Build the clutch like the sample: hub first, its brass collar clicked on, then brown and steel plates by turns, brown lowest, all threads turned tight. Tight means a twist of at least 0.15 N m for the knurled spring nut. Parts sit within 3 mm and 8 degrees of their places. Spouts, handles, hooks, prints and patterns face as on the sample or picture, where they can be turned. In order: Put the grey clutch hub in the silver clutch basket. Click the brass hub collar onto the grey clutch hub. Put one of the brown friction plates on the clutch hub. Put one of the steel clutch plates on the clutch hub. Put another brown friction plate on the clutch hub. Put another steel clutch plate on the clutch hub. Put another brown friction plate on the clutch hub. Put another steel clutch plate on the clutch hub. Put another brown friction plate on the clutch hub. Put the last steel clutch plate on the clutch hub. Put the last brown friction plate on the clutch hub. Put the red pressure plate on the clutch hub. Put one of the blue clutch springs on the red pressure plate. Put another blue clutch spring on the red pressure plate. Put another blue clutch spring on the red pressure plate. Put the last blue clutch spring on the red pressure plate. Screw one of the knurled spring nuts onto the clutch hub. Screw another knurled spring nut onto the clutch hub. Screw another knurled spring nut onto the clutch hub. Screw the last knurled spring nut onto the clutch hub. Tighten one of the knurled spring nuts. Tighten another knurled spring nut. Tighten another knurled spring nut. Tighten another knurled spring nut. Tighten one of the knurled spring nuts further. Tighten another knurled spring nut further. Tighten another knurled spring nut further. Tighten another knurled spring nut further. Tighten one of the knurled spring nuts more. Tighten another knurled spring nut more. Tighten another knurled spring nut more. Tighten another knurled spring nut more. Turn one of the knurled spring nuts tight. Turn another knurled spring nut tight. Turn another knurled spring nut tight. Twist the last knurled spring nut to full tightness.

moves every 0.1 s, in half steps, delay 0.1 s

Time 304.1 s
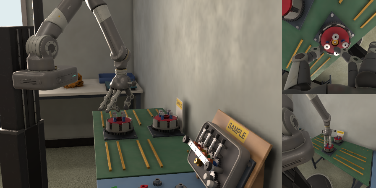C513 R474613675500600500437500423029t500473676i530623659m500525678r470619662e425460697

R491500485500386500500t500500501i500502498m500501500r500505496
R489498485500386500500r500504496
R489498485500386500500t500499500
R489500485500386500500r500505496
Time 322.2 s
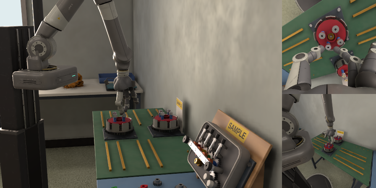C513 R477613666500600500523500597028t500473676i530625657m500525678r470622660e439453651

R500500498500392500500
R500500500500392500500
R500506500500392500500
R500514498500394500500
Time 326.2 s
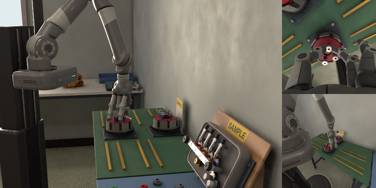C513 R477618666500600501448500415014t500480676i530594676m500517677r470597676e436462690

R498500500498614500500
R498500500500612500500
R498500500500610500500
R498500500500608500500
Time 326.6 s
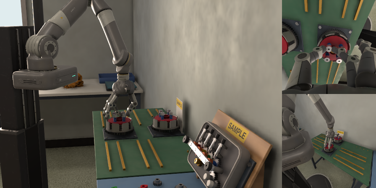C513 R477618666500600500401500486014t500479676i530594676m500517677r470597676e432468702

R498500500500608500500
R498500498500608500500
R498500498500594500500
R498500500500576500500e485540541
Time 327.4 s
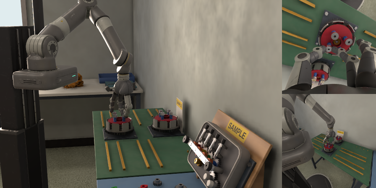C513 R477618666500600500453500588014t500479676i530594676m500517677r470597676e426483720

R498500500500506500500t500505498m500492497e488532527
R498498500500506500500t500499500m500501500r500501500e490530525
R498496500500504500500t500498500m500502500r500501500e491522517
R498496500t500498500m500503500e493510509
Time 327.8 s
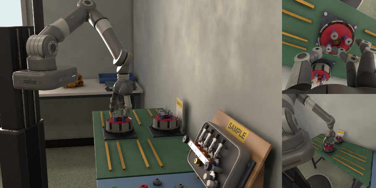C513 R477618666500600500456500590017t500478676i530594676m500518678r470596676e424488724

R498492500500494500500t500497500m500504500
R500486500500468500500t500495500i500512494m500506500r500511494
R500484498500440500500i500517491r500519488
R500486498500418500500i500521488m500504500r500520487
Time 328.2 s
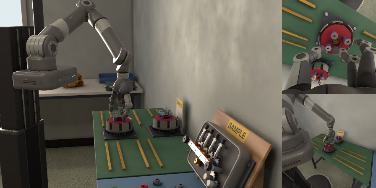C513 R477616666500600500447500585025t500474676i530597675m500522678r470599675e423487724

R500488498500402500500i500514491r500514490
R500492500498394500500i500511492r500510492
R500498500498392500500i500509493
R500500504500392500500r500504496
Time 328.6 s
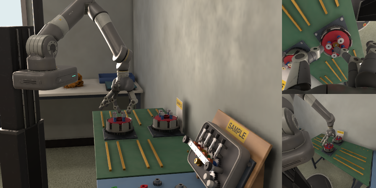C513 R477613666500600500404500529031t500472676i530618662m500526678r470620661e425476716

R500500504500390500500t500502500i500504497m500499501
R498498504500388500500t500503499i500501499m500496499r500501499
R499498508500388500500t500502500m500499500r500501499
R499500510500390500500
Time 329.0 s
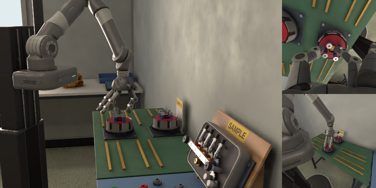C513 R477613667500600500416500446029t500473676i530625657m500525678r470624657e427467704

R501500510500390500500i500501499
R501498510500390500500
R499498510500388500500
R497500512500390500500
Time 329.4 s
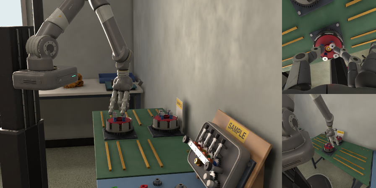C513 R477613669500600500487500401028t500474676i530624657m500525678r470624657e430460693

R499500512500390500500
R499500512500388500500e507488465
R499498512500388500500e507490467
R497498514500390500500
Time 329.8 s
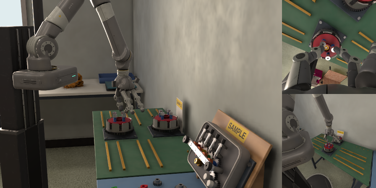C513 R476613672500600500567500426028t500474676i530625657m500525678r470624657e432456684

R497500512500390500500
R499500510500390500500
R499500512500390500500
R499500510500388500500
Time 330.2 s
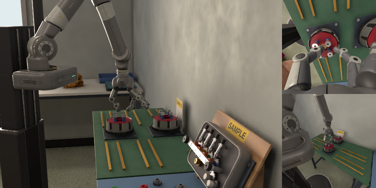C513 R476613674501600500600499492028t500474676i530625657m500525678r470624657e434454676

R497500508500390500500
R499500508500390500500
R499500506498390500500
R498498504498390500500
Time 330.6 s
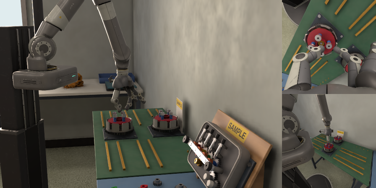C513 R476613677500600500562500579028t500474676i530625657m500525678r470624657e436454668

R498498502500390500500e510500471
R498500500500388500500
R498502500500388500500
R500506500500390500500
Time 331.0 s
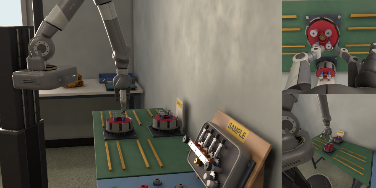C513 R475613678501600500480500598028t500474676i530625657m500525678r470624657e438453661

R500512498500392500500
R500518498500406500500
R500520500500424500500
R500514502500456500500
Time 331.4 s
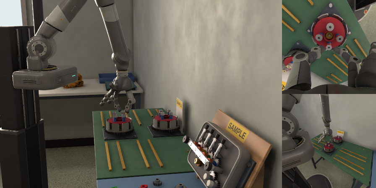C513 R475616677500600500415500552028t500474676i530625657m500525678r470624657e443456654

R500506500500486500500
R500500500
hold
Rt500503500m500498500
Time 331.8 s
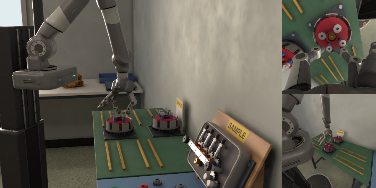C513 R475618677500600500406500534028t500474676i530625657m500525678r470624657e445458653

Rt500505500m500490500
Rt500505500m500495500
R498500500500502500500t500505500m500495500
R500500500500506500500t500501499
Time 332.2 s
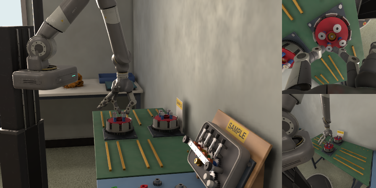C513 R475618678500600500406500535019t500477676i530625657m500520678r470624657e445457653

R500500500500528500500t500506497i500497503m500489496r500497503
R500500500500558500500t500512495i500493506m500481492r500493506
R500500500500586500500t500515494i500493506m500478490r500493506
R500498500500604500500t500514495i500492506m500479491r500492506e485496539
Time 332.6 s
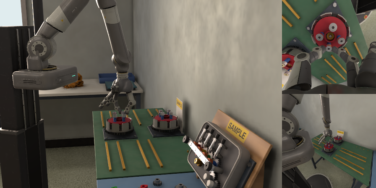C513 R475618678500600500417500555016t500478675i530622659m500518678r470622659e444457655

R500498500500612500500i500492506r500492506
R498498500500616500500i500492506r500492506
R498498500500614500500i500492505r500492505
R498498500500614502500i500492505r500492505
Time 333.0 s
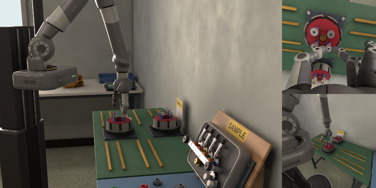C513 R476618678500600500487500599015t500478675i530612667m500517677r470612667e441457663

R498498500500614502500i500492505r500492505
R498498502500614500500i500492505r500492505
R498498502500616500500e486502543
R498498502500614500500
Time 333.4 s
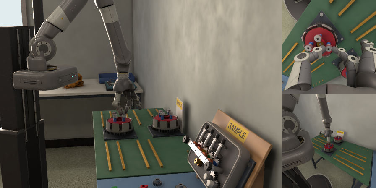C513 R476618677500600500569500572016t500478676i530603673m500517677r470602673e439457671

R498500504500614500500
R498500504500614500500
R500498504500614500500
R500498504500614498500
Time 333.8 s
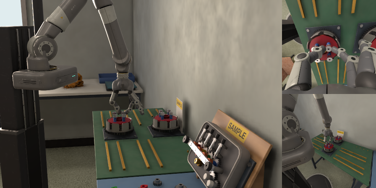C513 R475618677500600500600500492016t500478676i530599675m500517677r470599675e436458680

R500500504500614498500e480512550
R502500504502614500500
R502498504502614500500
R502500504500614500500
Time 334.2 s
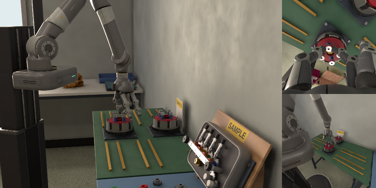C513 R475618677500600500556500417016t500479676i530599675m500517678r470599675e433460690

R502500504500614500500e475526562
R502500502500614500500
R502500502500616500500
R502500500500614500500
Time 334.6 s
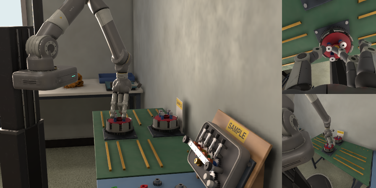C513 R475618677500600500482500402016t500479675i530599675m500518678r470599675e428465702

R502500500500612500500
R502500498500610500500
R502500498500608500500
R500500498498606500500
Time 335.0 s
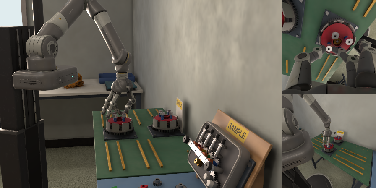C513 R475618678500600501412500452015t500479675i530599675m500518678r470599675e423473713

R500500498498604500500
R498500498500604500500
R498500496500600500500
R498500496500588500500e483540534
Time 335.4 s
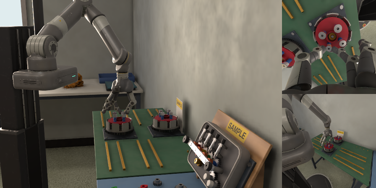C513 R475618678500600500409500541015t500479675i530599675m500517678r470599675e419481723

R496500498500566500500
R496500498500532500500
R496500498500508502500
hold
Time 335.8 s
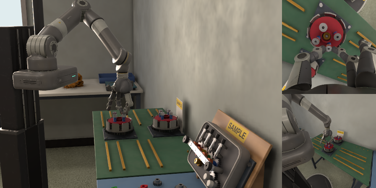C513 R476618678501600500439500579015t500479675i530599675m500518678r470599675e416487728

hold
R496500498500502500500t500508497m500487495
R496500498500506500500t500501499m500498499
R496498498500506500500t500499500m500501500
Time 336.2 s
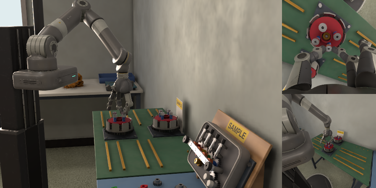C513 R476618678501600500440500580016t500479676i530599675m500518678r470599675e416488728

Rt500498500m500502500
R498494498t500497500m500503500
R498490498498492502500t500495500i500505497m500506500r500505497
R498488500498468500500t500495500i500514491r500514491
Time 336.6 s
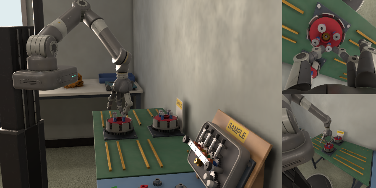C513 R475617678501600500443500582021t500476676i530599675m500520678r470599675e415487728

R500484500500440500500t500497500i500519487m500504500r500519487
R500484498500414500500t500499500r500515489
R500488498500398500500i500512491r500512491
R498494498500392500500i500508494r500508494
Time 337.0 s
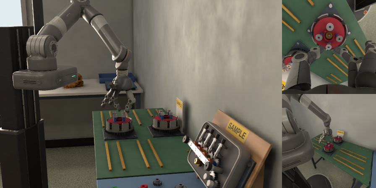C513 R475614678500600500414500550031t500472676i530616664m500526678r470616664e416480723

R498498498500390500500
R498500494500390500500
R497498492500392500500t500502500i500501499m500499500r500501499
R495498490500392500500t500503499i500501499m500496499r500499500
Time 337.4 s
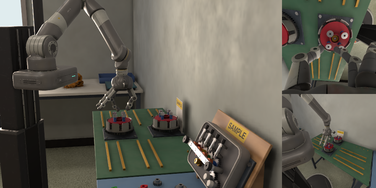C513 R475613677500600500405500469031t500472676i530623658m500526678r470624657e420469712

R493500491500390500500t500501500m500499500r500500499
R491500489500388500500i500502498r500503498
R491498485500388500500r500503497
R491498485500386500500i500503497r500504496
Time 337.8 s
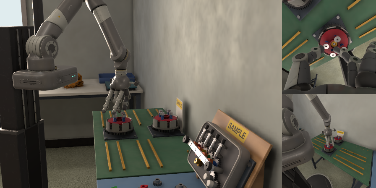C513 R473613675500600500462500408028t500473676i530622659m500524678r470621660e425461699

R489500485500386500500
R489500485498386500500r500501499
R489500483498386500500e514482449
R489500483500386500500e514484449
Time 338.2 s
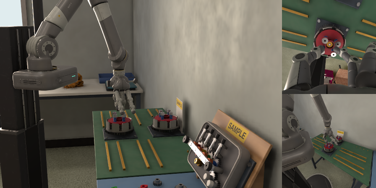C513 R471613671500600500548500412028t500473676i530622659m500524678r470625657e429455685

R489500485500386500500
R489498485500386502500
R489498485500386502500
R491500487500386500500
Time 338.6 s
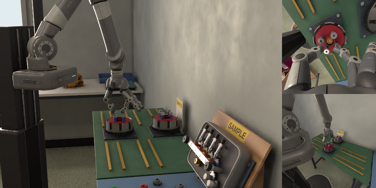C513 R468613668500600500598500482028t500473676i530622659m500524678r470625657e432452673

R493500489500386500500
R491500491500386500500
R491500491500386500500
R495500492500388500500
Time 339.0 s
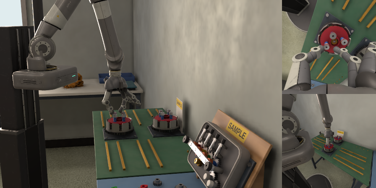C513 R467613665500600500575500566028t500473676i530622659m500524678r470625657e433451662

R498500496498386500500
R498500498498386500500
R498500500500386500500
R500504498500386500500e508504471
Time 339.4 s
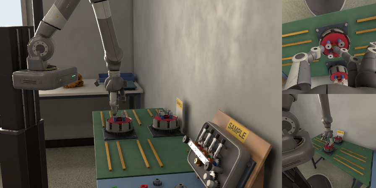C513 R466613664500600500497500600028t500473676i530622659m500524678r470625657e435450655

R500510498500388500500
R500516500500400500500
R500520500500418500500
R500516500500448500500
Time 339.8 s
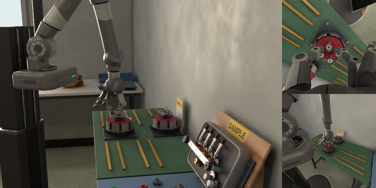C513 R465615664500600500423500563028t500473676i530622659m500524678r470625657e438452649

R500508500500480500500
hold
hold
Rt500501500i500502498
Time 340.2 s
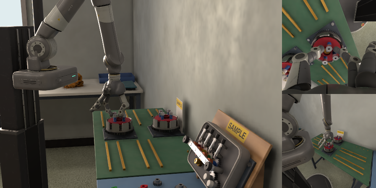C513 R466618664500600500410500543028t500473676i530622659m500524678r470625657e440454647

Rt500509500m500496500
Rt500507500
R498498498500502500500i500503497m500495500
R498500498500508500500t500499500m500495500
R498500500500532500500t500501500m500499500
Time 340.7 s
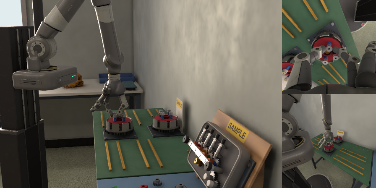C513 R466617664500600500410500544020t500478676i530621660m500521678r470625657e440454647

R500500500500558500500t500507498i500502498m500493497r500498502
R500500500500584500500t500513495i500499501m500486494r500494505
R500500500500604500500t500516494i500495504m500480492r500493506
R500500502500612500500i500493505r500492506
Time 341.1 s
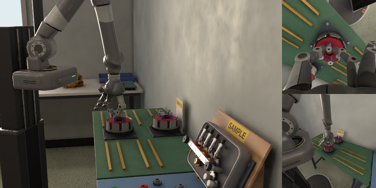C513 R465618664500600500436500577016t500479676i530619662m500518677r470623659e439454651

R500498502500612500500i500492506r500492506
R500498502500612500500i500492505r500492506e495498533
R500500502500612500500i500492505r500492505
R500498502500612500500i500493504r500492505
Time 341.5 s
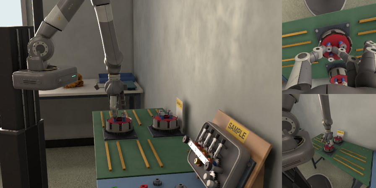C513 R466618664500600500518500598015t500480676i530611668m500518677r470613666e439453658

R502498500502612500500i500493504r500492505
R502500500502612500500i500493504r500492505
R500498502500610500500i500494503r500492504e491502539
R502498502500610500500t500515494r500493503
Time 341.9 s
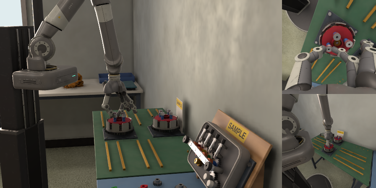C513 R466618664500600500587500549014t500480676i530602673m500517677r470603672e438454663

R502500502500612500500
R502500500500612500500i500497501r500497502
R502500500500612500500
R502500502500612500500
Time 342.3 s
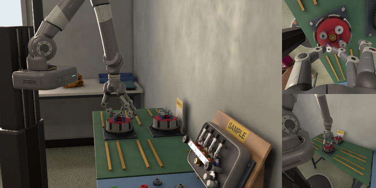C513 R465618664500600500594500465014t500480676i530597675m500517677r470596675e436454671

R500498500500612500500
R500498500500612500500e484512553
R500500500500612500500
R500500500500612500500
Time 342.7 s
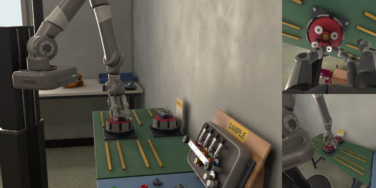C513 R465618664500600500533500406015t500480676i530595676m500518677r470595677e434457682

R500500500500610500500
R500500500500612500500
R500500500498612500500
R500500500498610500500
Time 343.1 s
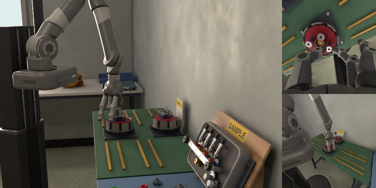C513 R465618664500600501449500414014t500480676i530595676m500518677r470595677e431461693

R500500498500608500500
R498500498500606500500e484530549
R498500498500606500500
R498500500500606500500
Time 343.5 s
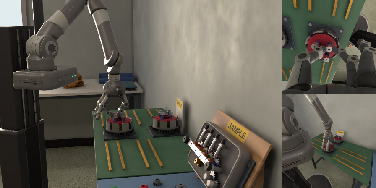C513 R466618664500600500402500481014t500480676i530595676m500518677r470595677e427467704

R498500500500604500500
R498500500500592500500
R498500500500576500500
R498500500500552500500
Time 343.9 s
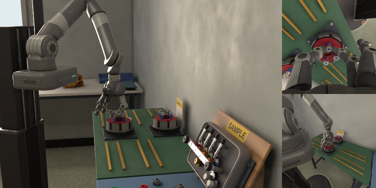C513 R466618664500600500417500555014t500480676i530595676m500518677r470595677e424473713

R498500500500522500500
hold
hold
R498500500500502500500t500510496i500499500m500487495
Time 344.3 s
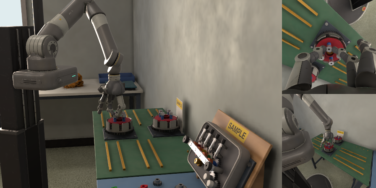C513 R466618664500600500432500574014t500480676i530595676m500518677r470595677e424475716

R498498500500506500500t500503499i500499500m500496499
R498498500500506500500t500499500i500501500m500501500
R498498500500504500500t500498500i500501500m500502500
R498494500t500497500m500503500
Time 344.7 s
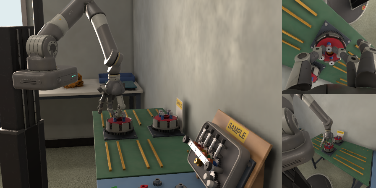C513 R466618664500600500435500576017t500478676i530595676m500519678r470595677e423476716

R500490500500492500500t500496500i500502499m500504500r500502499
R500486498500468500500t500495499i500515492m500505500r500515491
R500484498500442500500i500517490m500504500r500521488
R500486498500416500500t500498500i500516490m500503500r500520487
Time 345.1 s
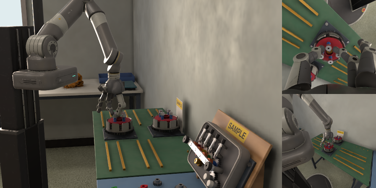C513 R465616664500600500427500569025t500474676i530600674m500523678r470599675e422473714

R500488500500396500500i500515489r500515489
R500494500500388500500i500512491r500505495
R500498502500388500500r500509492
R500500504500390500500i500504497r500505496
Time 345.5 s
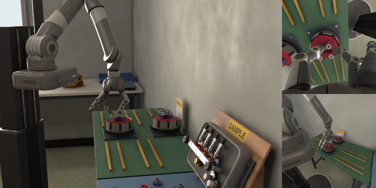C513 R465613664500600500400500501030t500472676i530621660m500526678r470619662e424464704

R500500506500390500500r500506494
R499498506500388500500t500504499i500499500m500495499r500503497
R499498508500388500500t500501500i500501499m500499500r500502498
R499500510500390500500t500504499i500501499m500495499r500500501e507482459
